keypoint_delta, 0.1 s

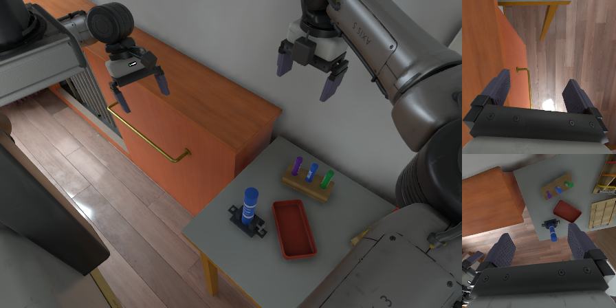R 154 329 443, 0 100 0, 70 0 -72, 94. L -201 450 521, 27 91 -32, -80 3 -60, 94. Base. Camera 650, 2 79 61, 100 -2 0

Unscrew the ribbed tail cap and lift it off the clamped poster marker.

R500500500 L539503481479515531514482452 B500500500
